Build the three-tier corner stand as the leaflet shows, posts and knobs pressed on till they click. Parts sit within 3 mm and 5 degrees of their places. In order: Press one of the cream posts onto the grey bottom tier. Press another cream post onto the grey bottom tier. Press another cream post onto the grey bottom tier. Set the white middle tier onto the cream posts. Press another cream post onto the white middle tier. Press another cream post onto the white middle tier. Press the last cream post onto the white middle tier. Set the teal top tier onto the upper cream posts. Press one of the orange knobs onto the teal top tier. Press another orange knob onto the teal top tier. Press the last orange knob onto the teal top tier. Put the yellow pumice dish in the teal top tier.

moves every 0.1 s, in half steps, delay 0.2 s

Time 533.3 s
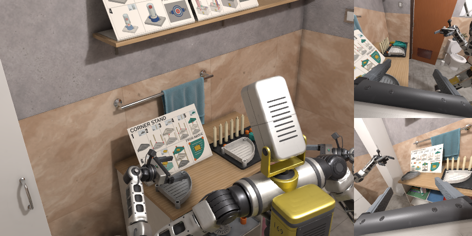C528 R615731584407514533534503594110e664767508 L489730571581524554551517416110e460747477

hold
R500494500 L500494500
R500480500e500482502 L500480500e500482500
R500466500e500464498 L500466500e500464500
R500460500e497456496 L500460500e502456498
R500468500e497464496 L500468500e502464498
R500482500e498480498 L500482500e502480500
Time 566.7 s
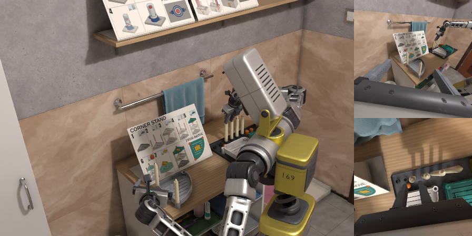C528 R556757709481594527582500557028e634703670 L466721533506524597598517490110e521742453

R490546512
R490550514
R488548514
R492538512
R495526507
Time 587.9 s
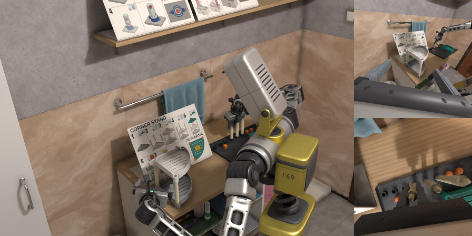C528 R561774720483594529587500550017e632702671 L466721533506524597598517490110e521742453

R491418485500486500500
R482412467500480500500
R470420448500478498500
R461436432500478498500
R455452419500480500500
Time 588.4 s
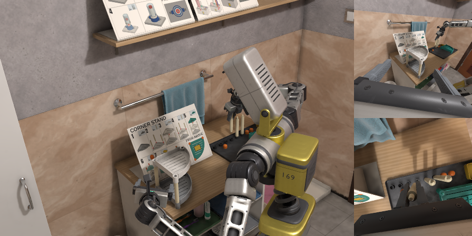C528 R559756716480594528581500558017e635700670 L466721533506524597598517490110e521742453

R452464413498482500500
R452470411498482500500
R451472409500480500500
R451472409500480500500
R451472409498482500500e456490514 Le498500500
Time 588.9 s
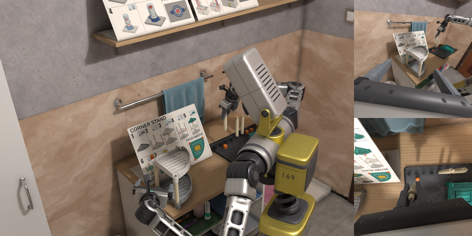C528 R547743695476594523569500572017e632699672 L466721533506524597598517490110e521742453

R451472409498482500500
R452470411500482500500
R452472411500482500500
R451472409498482500500
R451472409498482500500
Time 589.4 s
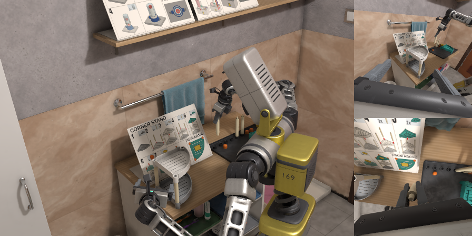C528 R534735671472594519556500583017e619697675 L466721533506524597598517490110e521742453

R451470409500482500500
R451472409500482500500e412476496
R451474409500482500500
R451478409500480500500
R451480407498480500500
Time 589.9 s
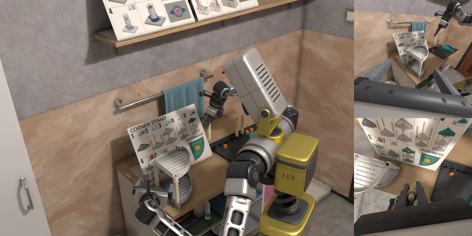C528 R521727646469594514541500591017e597693676 L466721533505524597598517490110e521742453

R451482407498482500500
R451486407500482500500
R451490407500480502500
R451494407500482502500
R451496407498482500500
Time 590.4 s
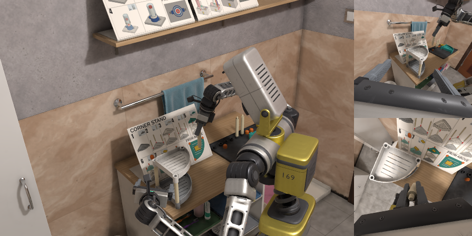C528 R508722621468594508525500597017e572688669 L466721533505524597598517490110e521742453

R449500406498480500500
R451504407500480500500e434488439
R454506411500482502500
R457508418500484502500
R467508439498488500500
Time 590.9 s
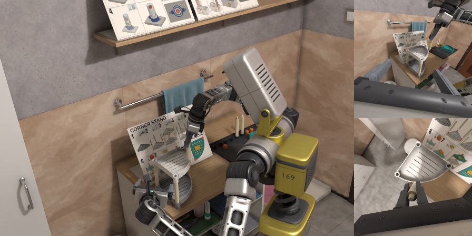C528 R495722596467594502507500600017e551685654 L466721533505524597598517490110e521742453

R478506459498492500500
R491502481
R497500494
hold
hold
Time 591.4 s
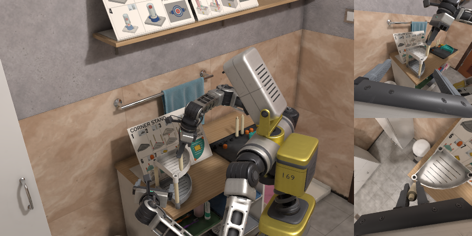C528 R488723581467594499497500600017e543685643 L466721533506524597598517490110e521742453

R490502500
R478506500
R474510501
R476514500
R482516499
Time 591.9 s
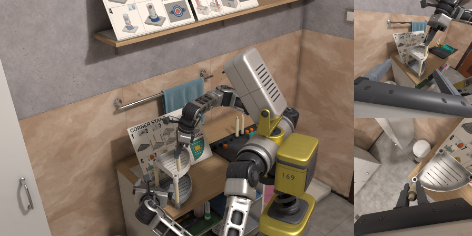C528 R484724581467594499497500600017e542685642 L466721533506524597598517490110e521742453

R488518500
R494518499
R498518500
R502522500
R502524500
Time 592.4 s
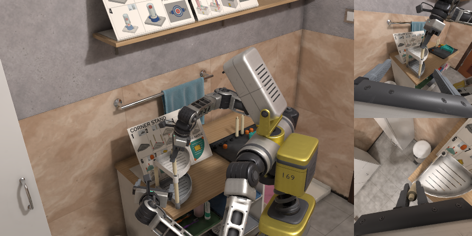C528 R481729581466594499498500600017e540688640 L466721533506524597598517490110e521742453

R500524500
R498526500
R498526500
R498532500
R498534498
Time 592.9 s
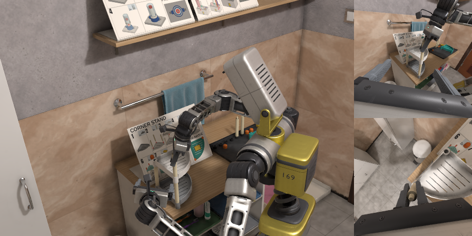C528 R481734581466594499497500600017e540690641 L466721533505524597598518490110e521742453

hold
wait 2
R498518500
R500504500
R500500500
R500500500500500500520
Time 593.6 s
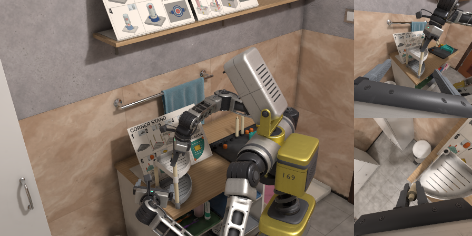C528 R481734581466594499498500600017e540690641 L466722533505524597598517490110e521742453

hold
hold
hold
hold
hold
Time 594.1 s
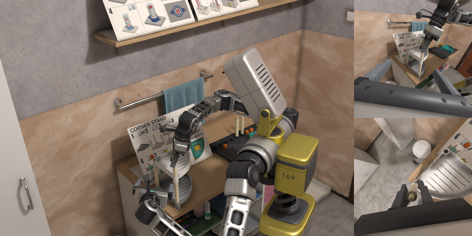C528 R481734581466594499498500600037e540690641 L466721533506524597598517490110e521742453

R502498500
R514488499500502500500
R531474503500506500500
R553462513500512500500
R570456526500516500500
R576468547500518500500
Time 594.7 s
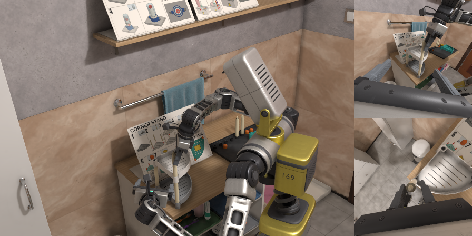C528 R485730582466594500501500600037e541689642 L466721533506524597598517490110e521742453

R571486568500518500500
R564504584500518500500
R559514591500518500497
R555520592502516498500
R555520592502516498500
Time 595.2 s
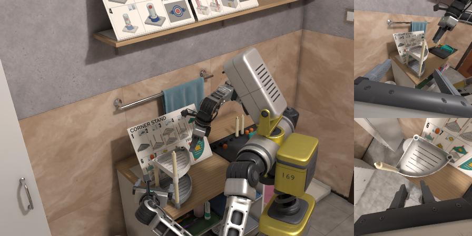C528 R504725598465594505517500599036e554686656 L466721533506524597598517490110e521742453

R555518590502516500500
R553518590500516500500
R553518592500516500500
R555518592500518500500
R555518590502518500500e607514521
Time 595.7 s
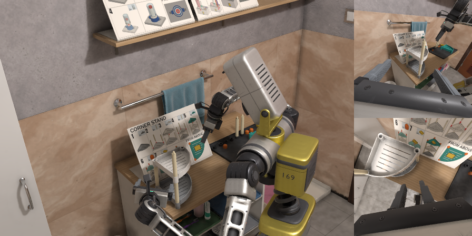C528 R518730623467594511531500595034e577691672 L466721533506524597598517490110e521742453

R553518590502516500500e608512511
R553518590500516500500e610512503
R555518590500516500497e606510493
R555518590502516500500
R555518592502516500500
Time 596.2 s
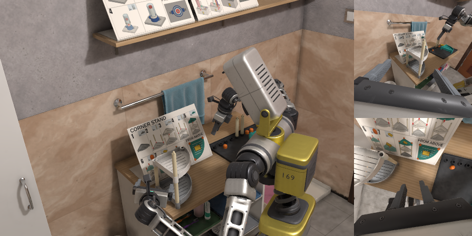C528 R533735647468594516546500589033e607696677 L466721533506524597598517490110e521742453

R553516592500516500500
R553516590500516500500
R555518590502518500500
R555518590502518500500
R555516592500516502500
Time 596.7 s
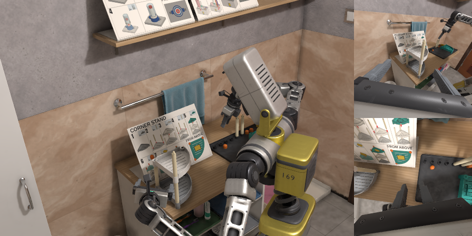C528 R546739669471593520557500582031e632698671 L466721533506524597598517490110e521742453

R555518592500516502497
R555518590502516500500
R553518590502516500500
R551522590500518500500
R548528589500518500500
